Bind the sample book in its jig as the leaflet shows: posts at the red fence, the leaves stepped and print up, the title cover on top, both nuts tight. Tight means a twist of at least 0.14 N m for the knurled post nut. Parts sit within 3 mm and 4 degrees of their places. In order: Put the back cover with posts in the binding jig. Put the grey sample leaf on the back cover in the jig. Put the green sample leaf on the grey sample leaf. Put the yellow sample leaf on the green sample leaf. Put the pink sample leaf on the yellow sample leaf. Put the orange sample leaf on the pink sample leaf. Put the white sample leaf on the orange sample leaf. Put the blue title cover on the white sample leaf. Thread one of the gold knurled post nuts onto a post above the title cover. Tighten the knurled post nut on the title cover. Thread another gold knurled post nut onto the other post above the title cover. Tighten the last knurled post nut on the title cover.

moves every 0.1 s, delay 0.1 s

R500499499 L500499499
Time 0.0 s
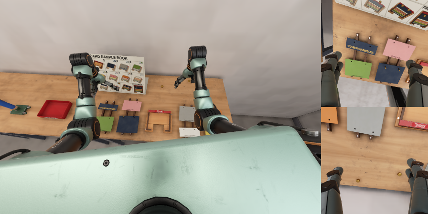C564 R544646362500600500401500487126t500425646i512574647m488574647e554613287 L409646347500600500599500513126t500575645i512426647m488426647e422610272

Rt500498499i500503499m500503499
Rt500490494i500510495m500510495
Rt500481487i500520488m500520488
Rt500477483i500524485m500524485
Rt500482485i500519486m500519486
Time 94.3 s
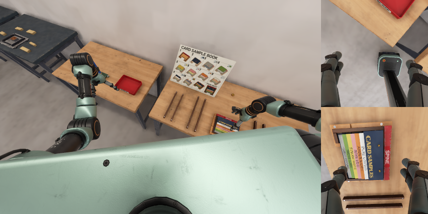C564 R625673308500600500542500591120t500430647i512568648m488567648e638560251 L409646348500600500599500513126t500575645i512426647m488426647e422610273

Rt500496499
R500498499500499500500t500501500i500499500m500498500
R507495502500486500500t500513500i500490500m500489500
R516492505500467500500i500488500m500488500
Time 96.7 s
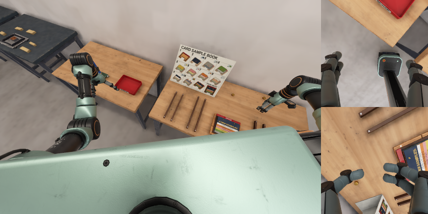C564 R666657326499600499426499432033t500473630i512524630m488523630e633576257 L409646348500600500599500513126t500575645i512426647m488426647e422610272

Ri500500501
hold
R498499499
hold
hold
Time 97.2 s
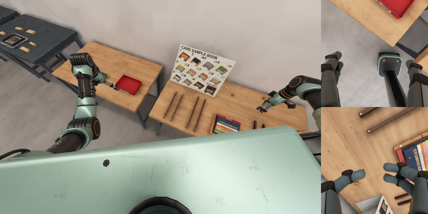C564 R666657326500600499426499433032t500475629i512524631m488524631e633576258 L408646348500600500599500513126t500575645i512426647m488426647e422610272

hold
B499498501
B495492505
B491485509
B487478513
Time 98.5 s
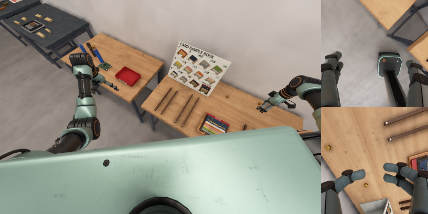C564 R666657326500600499426500433032t500475629i512524631m488524631e633576258 L409646348500600500599500513126t500575645i512426647m488426647e422610273

B465439537
B465438537
B465440536
B466442535
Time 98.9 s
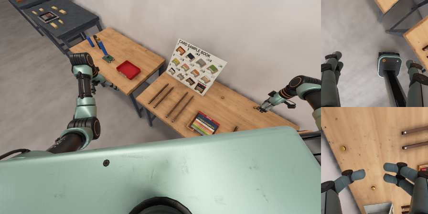C564 R666657327500600499426499433032t500475629i512524631m488524631e633576258 L409646348500600500599500513126t500575645i512426647m488426647e422610273

B468444534
B469446533
B470449531
B472454528
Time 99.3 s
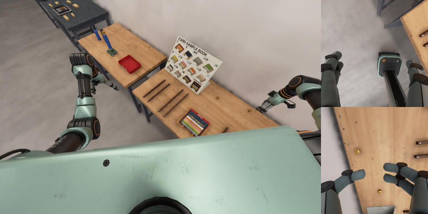C564 R665657327500600499426499433032t500475629i512524631m488524631e635576258 L408646348500600500599500513126t500575645i512426647m488426647e424610271

B475459525
B479464521
B483471518
B486477514
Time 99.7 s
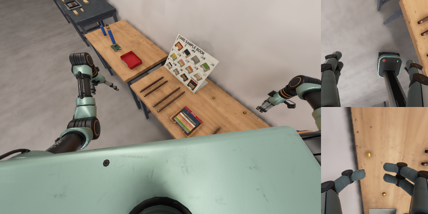C564 R665657327499600500426499433032t500475629i512524631m488524631e632576259 L408645348500600500599500513126t500575645i512426647m488426647e421610273

B490484510
B494491506
hold
hold
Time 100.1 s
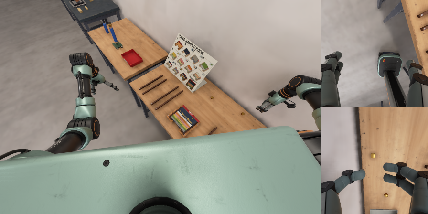C564 R665658327500600499426499433032t500475629i512524631m488524631e632576258 L408645348500600500599500513126t500575645i512426647m488426647e420610273

hold
hold
hold
hold
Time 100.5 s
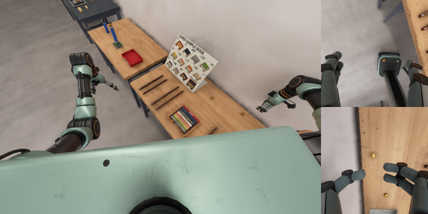C564 R666657327500600499426499433032t500475629i512524631m488524631e633576257 L408646348500600500599500513126t500575645i512426647m488426647e422610272

hold
hold
hold
hold
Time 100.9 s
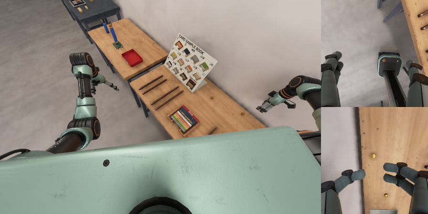C564 R666657327500600499426499433032t500475629i512524631m488524631e632576258 L408646348500600500599500513126t500575645i512426647m488426647e421610273

R499500498 L499501499
R499505498e499508501 L500505498e501506501
R499513499e499516501 L500513498e501514501
R499520499e498523502 L499521499e501520501
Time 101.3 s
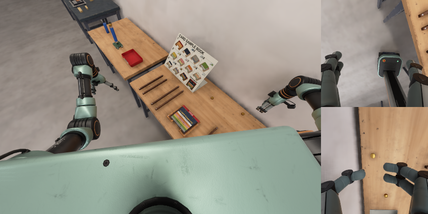C564 R666658326500600499426499433032t500475629i512524631m488524631e633577258 L409646348500600500599500513126t500575645i512426647m488426647e422611272

R499524499e497527502 L499525499e501521500
R499523499e498526502 L499524499e501521500
R499519499e499522501 L499521499e501520501
R499518498e500521501 L499519499e500520501
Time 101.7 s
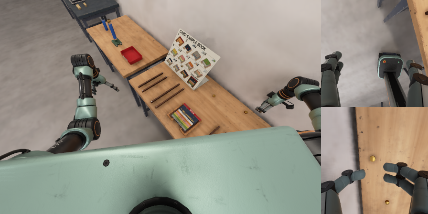C564 R666659326500600499426499433032t500475629i512524631m488524631e632579258 L409647348500600500599500513126t500575645i512426647m488426647e422611272

R499518498e500521500 L499519498e500520501
R499518498e500521501 L499519498e500520501
R499513499e501517500 L499514499e500518502
R499506499e502510500 L499507499e500512503
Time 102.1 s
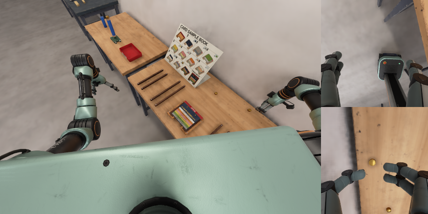C564 R666659326500600499426499433032t500475629i512524631m488524631e632579258 L409647348500600500599500513126t500575645i512426647m488426647e422611272

hold
hold
hold
hold
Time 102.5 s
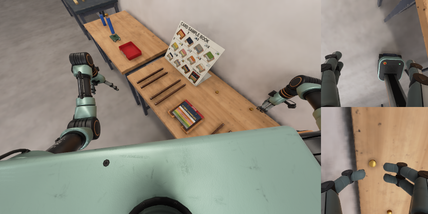C564 R666657326500600499426499433032t500475629i512524631m488524631e633576258 L409645348500600500599500513126t500575645i512426647m488426647e422610272

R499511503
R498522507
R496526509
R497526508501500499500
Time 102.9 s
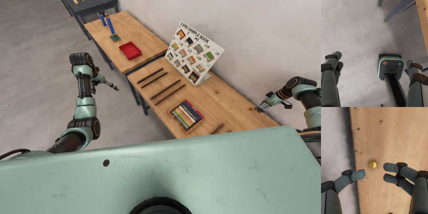C564 R666662328499600499426499433032t500475629i512524631m488524631e629582261 L409646348500600500599500513126t500575645i512426647m488426647e422610273

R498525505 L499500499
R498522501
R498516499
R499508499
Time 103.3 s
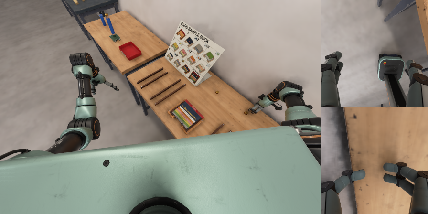C564 R665673331500600500426500433032t500475629i512524631m488524631e622590268 L409646348500600500599500513126t500575645i512426647m488426647e422610272

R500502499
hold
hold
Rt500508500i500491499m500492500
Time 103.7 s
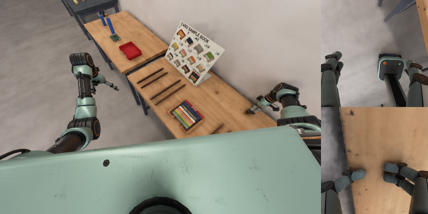C564 R665676331500600500426500433032t500475629i512524631m488524630e621591270 L409646348500600500599500513126t500575645i512426647m488426647e422610272

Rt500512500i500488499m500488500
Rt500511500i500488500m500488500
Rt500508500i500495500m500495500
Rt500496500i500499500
